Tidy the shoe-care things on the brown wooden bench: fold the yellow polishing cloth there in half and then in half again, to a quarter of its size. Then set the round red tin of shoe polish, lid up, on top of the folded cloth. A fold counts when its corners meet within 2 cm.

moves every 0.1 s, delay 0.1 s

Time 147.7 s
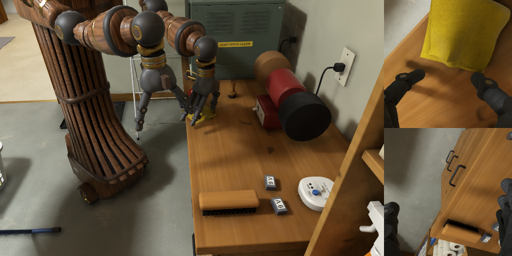C536 R479607410508600497581495558126t500424645i523574646m500573647r477575647e407565463 L510639466502600501565498576060t500540645i523400631m500462647r477401632e460568535

L513479517
L513483521
L508491514
L502497505
hold
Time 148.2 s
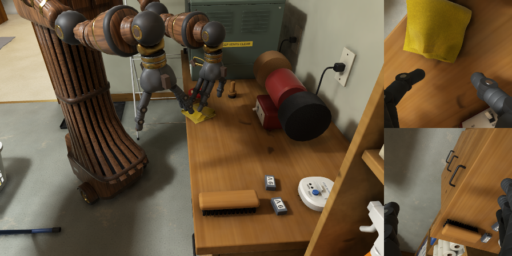C536 R479607410508600497581495558126t500424645i523574646m500573647r477575647e407565463 L515631474502600501566498576060t500540645i523400631m500462647r477401632e460575539

hold
L494502490495499505500
L489506481490498509500
L488511481493499506500
L488515484
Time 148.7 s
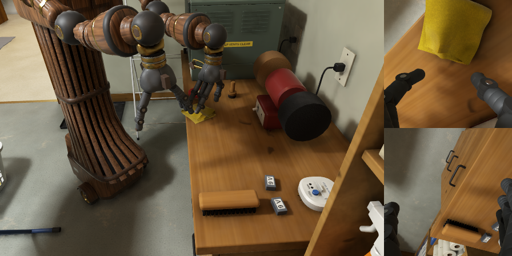C536 R479607410508600497581495558126t500424645i523574646m500573647r477575647e407565463 L512633469494600493564509576060t500540645i523400631m500462647r477401632e461574539

L489517487
L491516492
L494514497
L496513500
L498509501
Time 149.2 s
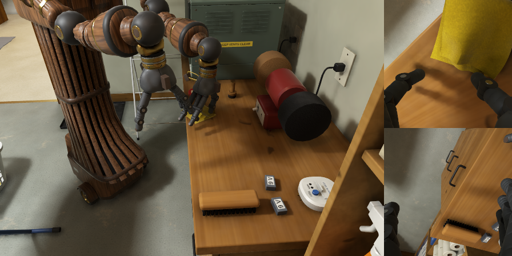C536 R479607410508600497581495558126t500424645i523574646m500573647r477575647e407565463 L508642464494599492564510576060t500540645i523400631m500462647r477401632e461570536

L499506501
L500503501
L500502501
hold
hold
hold
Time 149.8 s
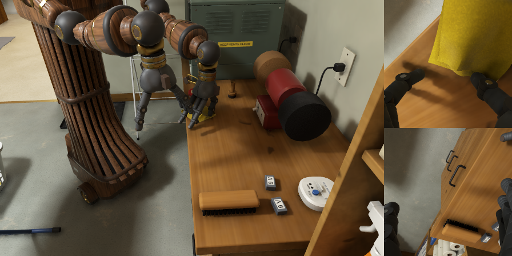C536 R479607410508600497581495558126t500424645i523574646m500573647r477575647e407565463 L507644464494599492564510576060t500539645i523400631m500462647r477401632e461570537

L501501501
L503501502
L505501503
L505501504
L504501503
Lt500502500
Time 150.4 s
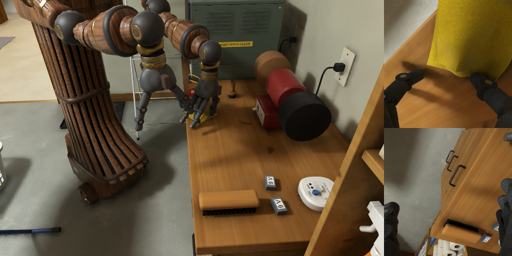C536 R479607410508600497581495558126t500424645i523574646m500573647r477575647e407565463 L509644465494599492564510576059t500538645i523400631m500462647r477401632e462569537

hold
hold
L502501501t500503501
L505501503
L507501504
L507501505
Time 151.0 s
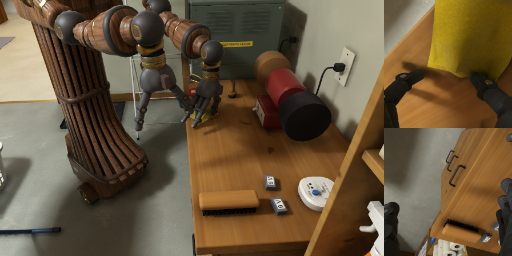C536 R479607410509600497581495558126t500424645i523574646m500573647r477575647e407565463 L511644466494600492564510576060t500539645i523400631m500462647r477401632e463569537

L506501505
L505501504
L503499502t500502500
L501496501
L500492501t500502500
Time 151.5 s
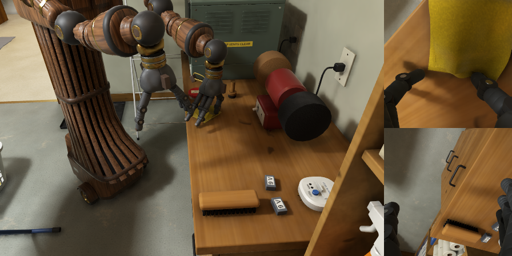C536 R479607410508600497581495558126t500424645i523574646m500573647r477575647e407565463 L513644467494599492564510576061t500540645i523400631m500462647r477401632e465568538

L500487501t500501500
L500480505t500499500
L500475510
L500474516
L500475520
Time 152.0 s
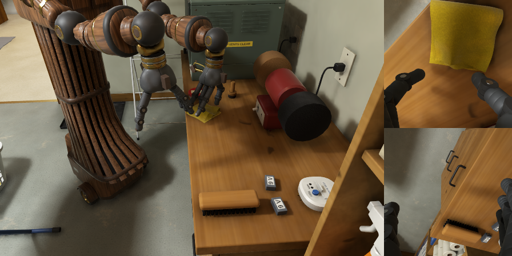C536 R479607410508600497581495558126t500424645i523574646m500573647r477575647e407565463 L513634471494599492564510576061t500541645i523400631m500462647r477401632e462575541

L500485515
hold
hold
hold
Lr500498498
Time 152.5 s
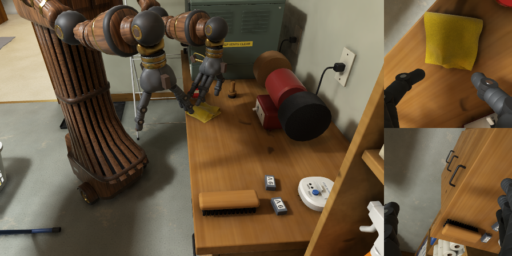C536 R479607410508600497581495558126t500424645i523574646m500573647r477575647e407565463 L513629475494599492564510576061t500540645i523400631m500462647r477401632e460580544

Lt500505501i500501500m500495501r500501501
Lt500516503i500510507m500483502r500509506
Lt500527502i500518512m500474502r500517511
Lt500530499i500520511m500474500r500521512
Li500513506m500480497r500516508
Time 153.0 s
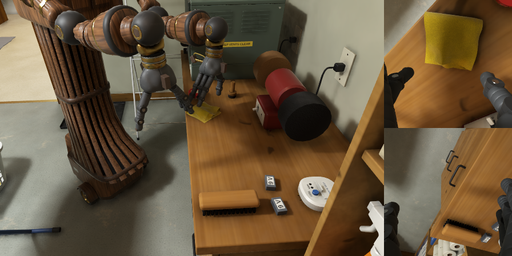C536 R479607410508600497581495558126t500424645i523574646m500573647r477575647e407565463 L513629475494599492564510576099t500559648i523416643m500441650r477413641e460580544

Lt500512497i500505501
Li500499498
Li500497497
L500500501t500498499i500500497m500504500r500505500
L502503504501500500500t500489499i500509497m500512500r500513500
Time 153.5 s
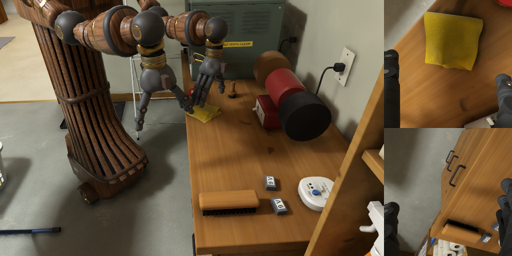C536 R479607410508600497581495558126t500424645i523574646m500573647r477575647e407565463 L513629475494599492564510576126t500574645i523429649m500427647r477426647e460580543

L504506508502500499500m500512500
L505508510503500497500t500490499i500508498m500511499r500510499
L506508511503500497500t500492499i500508499m500504499r500504499
L506507510502500498500t500494500i500504500m500504500r500504500
L505507510502500498500t500498501m500503500
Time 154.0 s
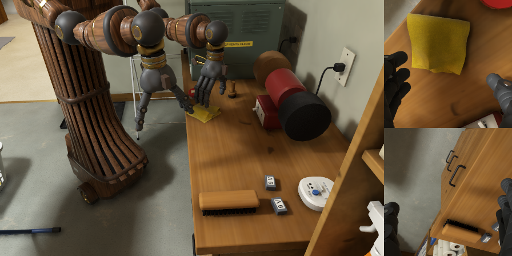C536 R479607410508600497581495558126t500424645i523574646m500573647r477575647e407565463 L516633480497600496564505576100t500560645i523442647m500442646r477441646e460582545

L505508510503500497500t500485502i500510501m500513501r500512501
L505508510503500497500t500498500i500502500m500501500r500502500
L505507509503500497500t500488500i500507500m500506500r500507500
L505507508t500504499i500497500m500495500r500496500
L503504506501500499500
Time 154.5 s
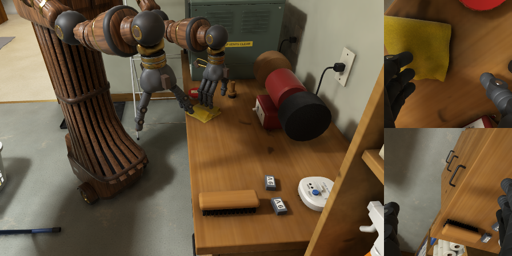C536 R479607410508600497581495558126t500424645i523574646m500573647r477575647e407565463 L519637486502600502564498577084t500551646i523448647m500449647r477448647e459584547

Lt500506499i500496500
hold
hold
hold
L500506499
L500511499
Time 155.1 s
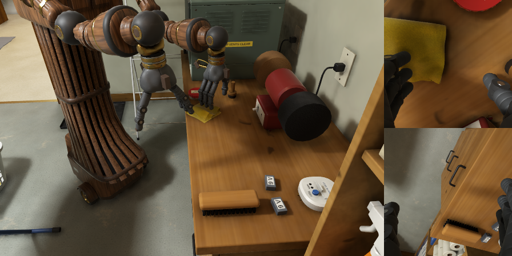C536 R479607410508600497581495558126t500424645i523574646m500573647r477575647e407565463 L519638487502600502564497577094t500557645i523445647m500445647r477444647e459585548

L500511499
L499508498
L498506498
L498504498
L498503499
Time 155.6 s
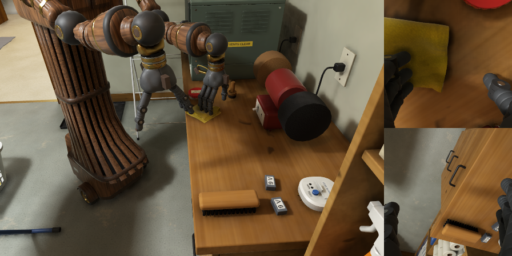C536 R479607410508600497581495558126t500424645i523574646m500573647r477575647e407565463 L519644486502600502564497577094t500557645i523445647m500445647r477444647e459584547

hold
hold
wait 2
L500497500i500500499
L500493500
L499487501
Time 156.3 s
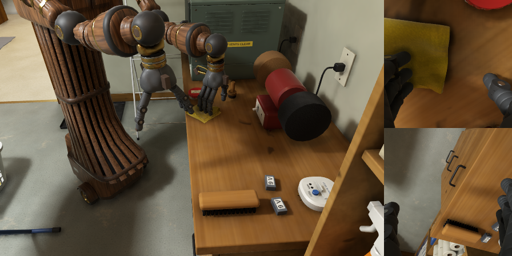C536 R479607410508600497581495558126t500424645i523574646m500573647r477575647e407565463 L519643485502600502564497577094t500557645i523445647m500445647r477444647e459584547

L497483504
L492484512501502501500
L487487520501504501500
L482493527501506502500
L479500532501506503500
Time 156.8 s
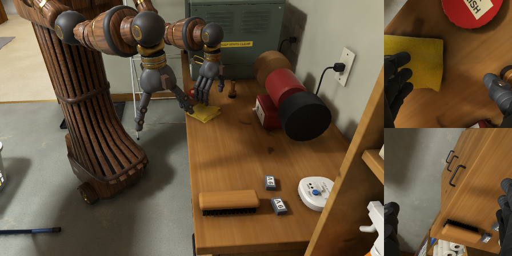C536 R479607410508600497581495558126t500424645i523574646m500573647r477575647e407565463 L514636492501600502567497574094t500557645i523445646m500445647r477444647e455589550

L478505534501506503500
L478508533501507502500
L482509528500506502500
L486507522500504501500
L492504512500502501500
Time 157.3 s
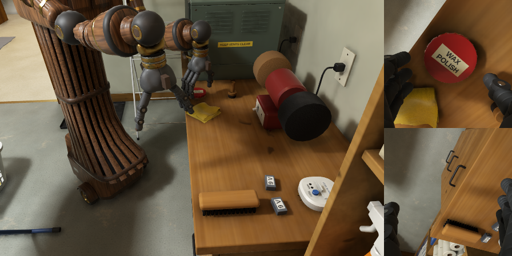C536 R479607410508600497581495558126t500424645i523574646m500573647r477575647e407565463 L502639508497600502576500565094t500557645i523445646m500445647r477444647e443602561

hold
hold
hold
L500506501
L499512502501500500500
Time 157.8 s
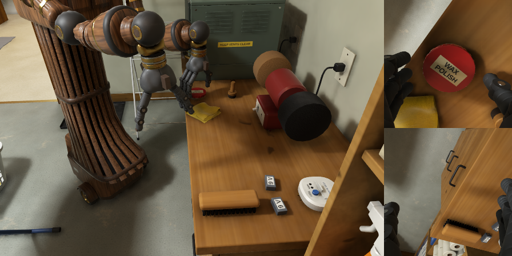C536 R479607410508600497581495558126t500424645i523574646m500573647r477575647e407565463 L501640510497600503577501564094t500557645i523445646m500445647r477444647e441604563

L498512502
L499509500
hold
L500501500
hold
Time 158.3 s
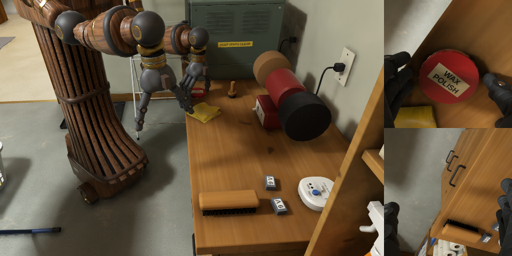C536 R479607410508600497581495558126t500424645i523574646m500573647r477575647e407565463 L501645510496600504577500564094t500557645i523445646m500445647r477444647e440605564

hold
Lt500495500i500506501m500504500r500503500
hold
Lm500504500r500503500
Li500504500m500504500r500504500
Lt500498500i500504500m500504500
Lt500498500i500504500m500504500r500504500
Lt500497500i500504500m500504500r500504500
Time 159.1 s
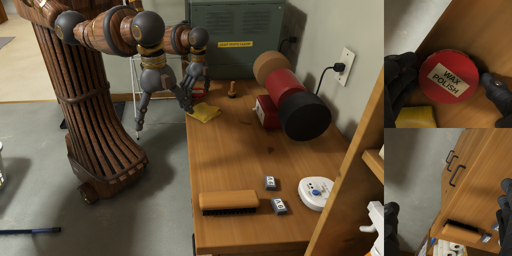C536 R479607410508600497581495558126t500424645i523574646m500573647r477575647e407565463 L501645510496600504577500564082t500552645i523453647m500452647r477450647e440605564

Lt500496500i500504500m500504500r500504500
Li500504500m500505500r500504500
Lt500496500i500505500m500505500r500504500
Lt500496500m500505500r500504500
Li500505500m500505500r500504500
Lt500501500i500505500m500500499r500504500
Li500505500m500499500r500505500
Li500505500r500505500
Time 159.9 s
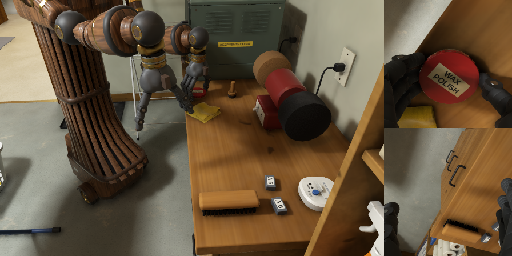C536 R479607410508600497581495558126t500424645i523574646m500573647r477575647e407565463 L501645510496600504577500564072t500548645i523462647m500458647r477458647e440605564

Li500505500r500505500
Li500501500r500505500
Lr500505500
Lr500505500
Lr500506500
Lt500495500i500503499m500502500r500502499
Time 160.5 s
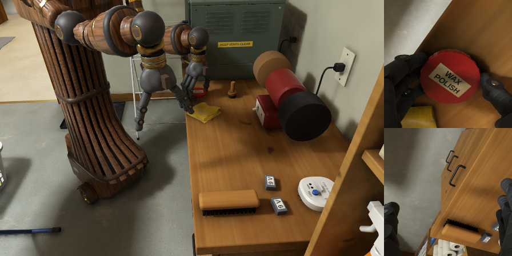C536 R479607410508600497581495558126t500424645i523574646m500573647r477575647e407565463 L501645510496600504577500564074t500549645i523465647m500457647r477465647e440605564

Lt500490500i500505499m500504500r500503499
Lt500486500i500506499m500506500r500504499
Lr500506499
Lt500488499i500507499m500505499r500507499
hold
hold
